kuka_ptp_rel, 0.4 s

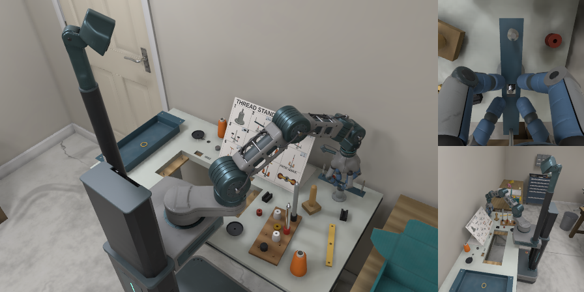R joints 52 -25 50 73 0 57 15, 596 -351 89, 1 0 -100, 74 -67 1, 30, tips 0 -24 156, 25 0 156, 0 25 156, -24 0 156. Torso joints 582. Base. Camera -483 -707 1206, 56 52 -65, 64 -76 -7

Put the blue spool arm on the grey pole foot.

PTP_REL {A1 -0.03, A2 0.04, A3 0.92, A4 0.36, A5 0.01, A6 -1.29, A7 -0.03}
GRIP(15.6)
